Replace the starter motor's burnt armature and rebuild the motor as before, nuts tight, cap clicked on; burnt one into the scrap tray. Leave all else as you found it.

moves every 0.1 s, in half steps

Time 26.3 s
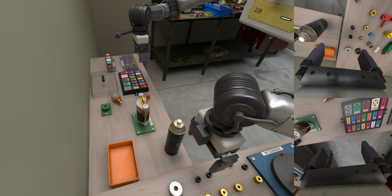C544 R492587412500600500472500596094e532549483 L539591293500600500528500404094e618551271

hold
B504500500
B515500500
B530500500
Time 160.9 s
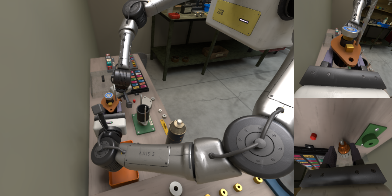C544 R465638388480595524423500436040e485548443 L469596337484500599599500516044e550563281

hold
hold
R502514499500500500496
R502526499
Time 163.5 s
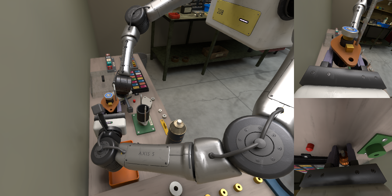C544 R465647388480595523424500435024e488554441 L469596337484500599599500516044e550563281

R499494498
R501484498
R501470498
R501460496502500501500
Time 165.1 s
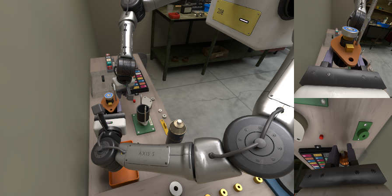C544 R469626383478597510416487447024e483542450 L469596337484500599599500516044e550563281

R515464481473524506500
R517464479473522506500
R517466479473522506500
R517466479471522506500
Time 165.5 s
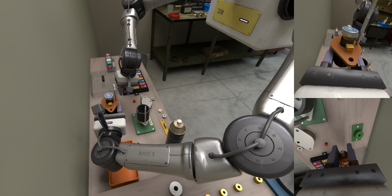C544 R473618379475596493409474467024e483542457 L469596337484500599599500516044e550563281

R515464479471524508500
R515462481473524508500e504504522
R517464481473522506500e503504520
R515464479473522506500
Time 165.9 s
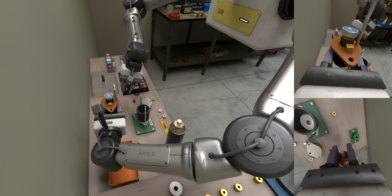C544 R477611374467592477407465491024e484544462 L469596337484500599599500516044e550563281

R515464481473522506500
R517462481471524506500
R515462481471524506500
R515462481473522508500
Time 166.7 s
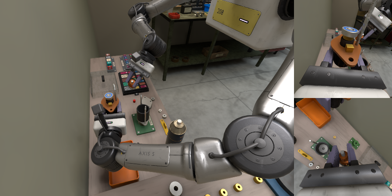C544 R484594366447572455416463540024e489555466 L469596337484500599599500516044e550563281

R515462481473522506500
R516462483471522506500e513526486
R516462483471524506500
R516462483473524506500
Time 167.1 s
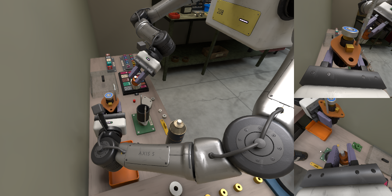C544 R487587363437561451425470559024e492561463 L469596337484500599599500516044e550563281

R516462483473522508500
R514462484471522508500
R515462486471524506500
R517462485473524506500
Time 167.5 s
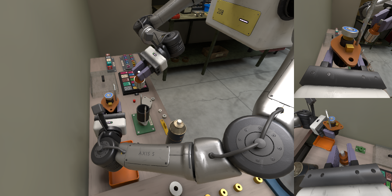C544 R491578359424545452441483579024e496568457 L469596337484500599599500516044e550563281

R517466485471522506500e519524464
R513474486473522506500e518522468
R509486489477520506500e521524471
R510502491481514505500e521524479
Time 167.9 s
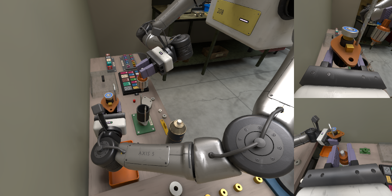C544 R494574356415532458454497589024e501574450 L469596337484500599599500516044e550563281

R509536493490508503500e522524496
R503568497e524524510
R500588500500500500500e524526518
R500596500e524526518
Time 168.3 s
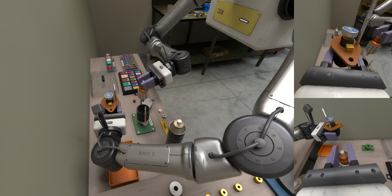C544 R495590355414530459457499590024e506579451 L469597337484500599599500516044e550563281

R500580500e522520511
R500558500e517514508
R500544500e512510505
R500536500e509508502
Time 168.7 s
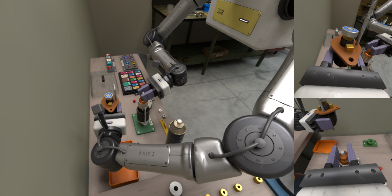C544 R495603355414531459456499590024e510583453 L469596337484500599599500516044e550563281

R500520500
hold
hold
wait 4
R498496499
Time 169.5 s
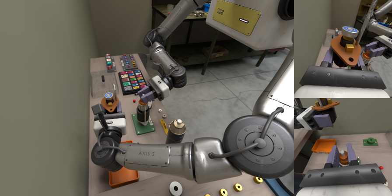C544 R495604355414531459456499590024e511584453 L469596337484500599599500516044e550563281

hold
hold
hold
R500500500498500499500
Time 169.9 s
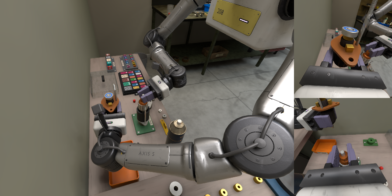C544 R495604355414531458456500590024e511584453 L469596337484500599599500516044e550563281

R500502500496500499500
R500504500498500499500
R500508500
R500510500
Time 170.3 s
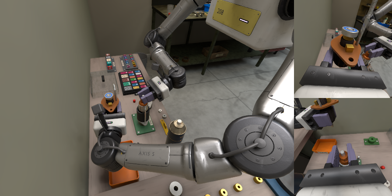C544 R495606355415531458456501590024e511584453 L469596337484500599599500516044e550563281

R500510500
R500510500
R498510501
R500508500
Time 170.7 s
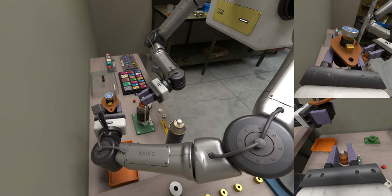C544 R495608355415531458456502590024e512585453 L469596337484500599599500516044e550563281

R500508500
R500510500
R500510500
R500510500
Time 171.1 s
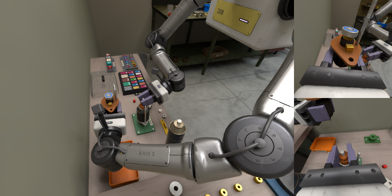C544 R495611356415531458456501590024e513586453 L469596337484500599599500516044e550563281

R498508499
R498508499e498498499
R500510500e498498499
R500510500
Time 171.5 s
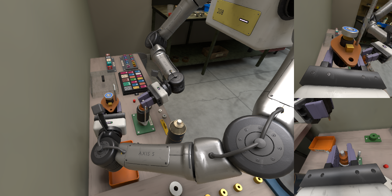C544 R495613355415531458456501590024e513586453 L469596337484500599599500516044e550563281

R500510500
R500508500
R500508500
R500510500
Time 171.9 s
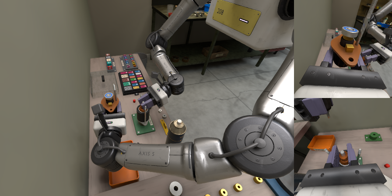C544 R495615355415531458456501590024e514586453 L469596337484500599599500516044e550563281

R500510500
R500510500
R498510501
R498508501
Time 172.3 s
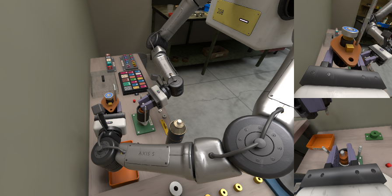C544 R495617355415531458456501590024e515587453 L469596337484500599599500516044e550563281

R500502500
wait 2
R500502500500500500510
R500502500500500500506
hold
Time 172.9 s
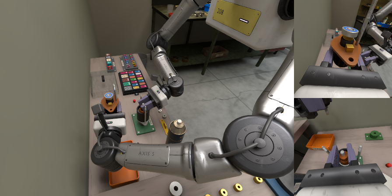C544 R495618355415531458456501590024e515587453 L469596337484500599599500516044e550563281

hold
hold
hold
R498496501
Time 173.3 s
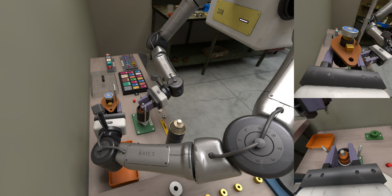C544 R495618355415531458456501590030e515587453 L469596337484500599599500516044e550563281

R498478501
R500456500e484488502
R499440498e479484500
R498430499499500498500e479482500
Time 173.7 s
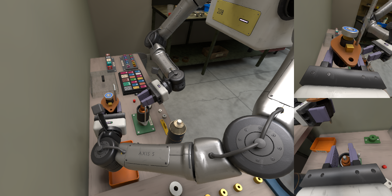C544 R495608355415531458456502590030e512585453 L469596337484500599599500516044e550563281

R498422499504502486500e476478494
R497416497509504474506e472476483
R489412489512504468500e468472467
R480410481515504465500e466466453
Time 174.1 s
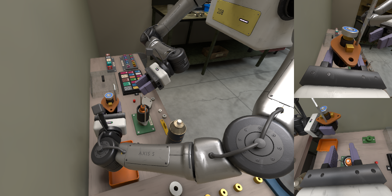C544 R493589354422550463459504591036e506580450 L469596337484500599599500516044e550563281

R470414473517504464500e467460441
R461422465514504463500e468456432
R455430459514504463500e472452429
R450432454513504465500
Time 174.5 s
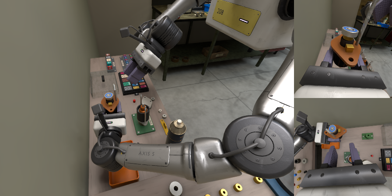C544 R484572346439574472463504593036e499570435 L469596337484500599599500516044e550563281

R447434452514504467500
R448438454515504465500
R450454456516506460500
R455478459517506456500e487430433
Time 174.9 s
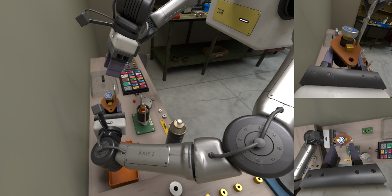C544 R474561337459589482467503594036e496557418 L469596337484500599599500516044e550563281

R470520469519504455500e488438456
R483556482517504458500e492456471
R494582493514506463500e496478487
R500586500512504468500e505498488
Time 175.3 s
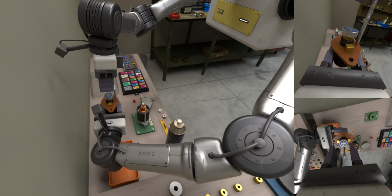C544 R470573333493600497471501596036e494547411 L469596337484500599599500516044e550563281

R503570503509502479500e510512491
R502546501504502491500
R500522500
R500506500500500500500
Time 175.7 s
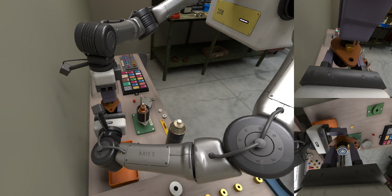C544 R470582333500600500472500596036e496549409 L469596337484500599599500516044e550563281

hold
hold
R499498498
R499498498500500500464
R499498498
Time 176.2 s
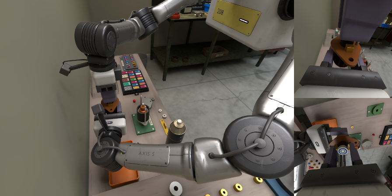C544 R470582333500600500472500596036e496549409 L469596337484500599599500516044e550563281

hold
hold
hold
hold
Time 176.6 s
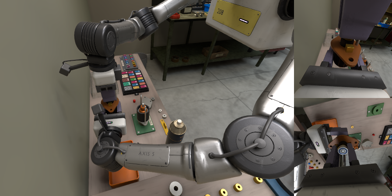C544 R470582333500600500472500596026e496549409 L469596337484500599599500516044e550563281

R500498500
R500492500
R500484500
R499478498
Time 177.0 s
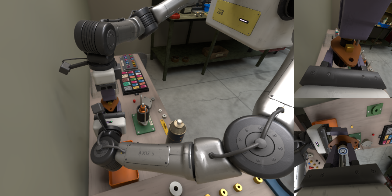C544 R470581333500600500472500596026e496549409 L469595337484499599599501516044e550563280

R499472498
R499464498
R501460498e488474501
R501462498
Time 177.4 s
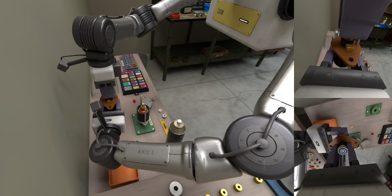C544 R470579333500600501472499596026e495547409 L469593337485498599599502515044e550562280

hold
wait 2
R499466496
R498462494501500502500
R498460494
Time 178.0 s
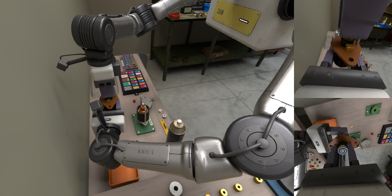C544 R470578333500600501473499596026e494546409 L468593337485498599599502515044e550562280

R499456496499498502500e489472499
R499456496e486468502
R499464498e488472501
R501492502e494490502
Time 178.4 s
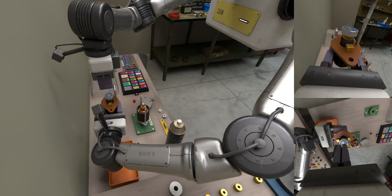C544 R470571332499600500472499596002e492541409 L469597337484500599599500516044e550563281

hold
hold
R500500500500500500536
hold
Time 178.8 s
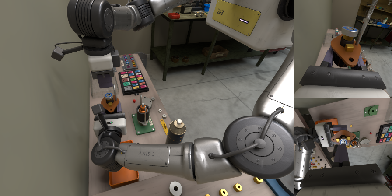C544 R470570332499600500472499596000e492540409 L469596337484500599599500516044e550563281

hold
hold
hold
hold
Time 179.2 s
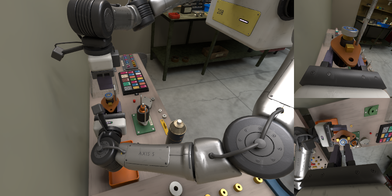C544 R470570332499600500472499596015e492540409 L469596337484500599599500516044e550563281

hold
hold
hold
hold
hold
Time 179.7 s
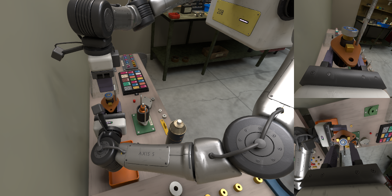C544 R470571332499600500472499596036e492540409 L469596337484500599599500516044e550563281

R500516500
R501538502499500498500
R501546504
R501542502499502498500
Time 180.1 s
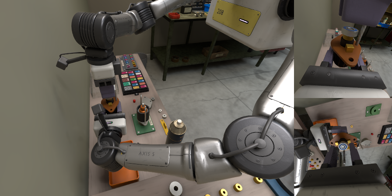C544 R470578333500600500472500596036e493544410 L469596337484500599599500516044e550563281

R500538500
R499532498
R500520500
hold
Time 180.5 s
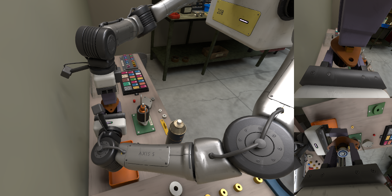C544 R470584333500600500472500596036e494547410 L469596337484500599599500516044e550563281

R498500501
R498500501500500500464
hold
hold
hold
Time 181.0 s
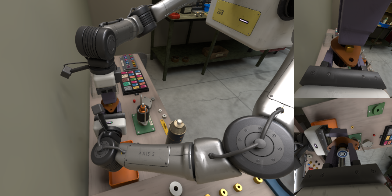C544 R470584333501600500472500596027e494547410 L469596337484500599599500516044e550563281

hold
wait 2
R499494498501500502500
R499488498
R499482498
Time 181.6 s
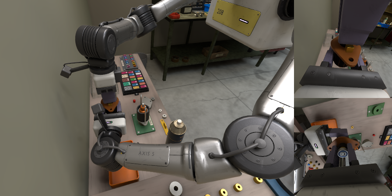C544 R470584333500600500473500596025e494547410 L469596337484500599599501516044e550563280

R498478499
R498476499
R499474498
R500476500501488502500
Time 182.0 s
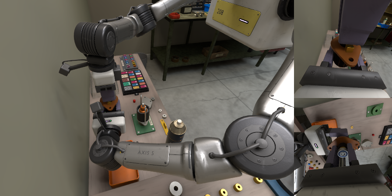C544 R470582333500600501473499596025e494546410 L469594337484499599599501516044e550563280

R499476498501474502500
R499476498500470500500
R499476498500470500500
R499476498500490500500
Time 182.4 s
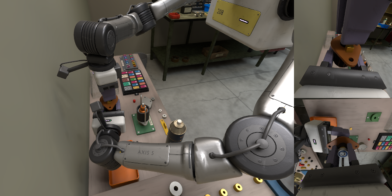C544 R470581333499600501456499590025e493545410 L469594337485498599599502516044e550562280

R499476498498514501500
R499476498498528501500
R500476500500532500500
R499476498500532500500e498490499
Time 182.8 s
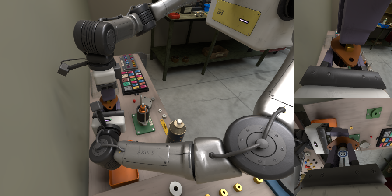C544 R470581333499600501469499595025e494546410 L468593337485498599599502515044e550562280

R499474498498532501500e496490499
R499474498499534502500e498492499
R499474498499532502500
R501474498500510500500
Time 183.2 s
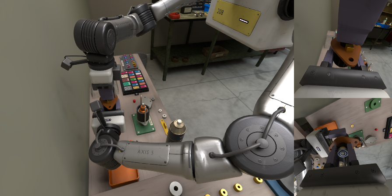C544 R470581333499600501493499600025e494546410 L468593337485498599599502515044e550562280

R501474498500484500500
R501472498500470500500
R499472498500468500500
R499474498498478501500
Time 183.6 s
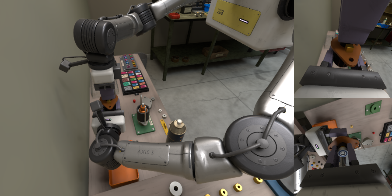C544 R470580333499600501476498597025e494545410 L468593337485498599599502515044e550562280

R499474498498492501500
hold
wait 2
R499470498
R499468498
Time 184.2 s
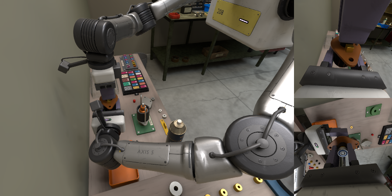C544 R470580333499600501472499596025e493545410 L468593337485498599599502515044e550562280

R501466498
R501466498
R499466498
R499466496
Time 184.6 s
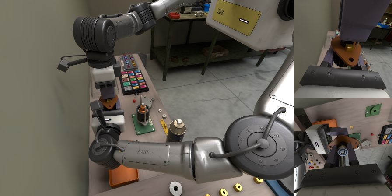C544 R470579333499600501472499596025e493545410 L468593337485498599599502515044e550562280

R499466496
R501446498
R499446498
R499458498
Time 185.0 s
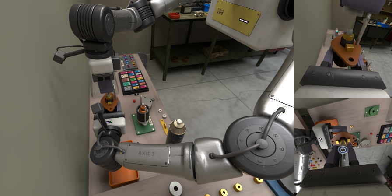C544 R469572332498600500472500596025e492542410 L469596336484500599599500516044e550563280

hold
R501506502
hold
hold
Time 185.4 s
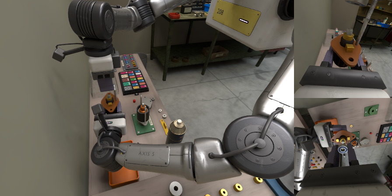C544 R470571333499600500472499596025e492541410 L469596337484500599599500516044e550563281

R499480504500498500500
R499460513500494500500e487480512
R497466534500492500500e476482540
R497492557502490499500e469490569
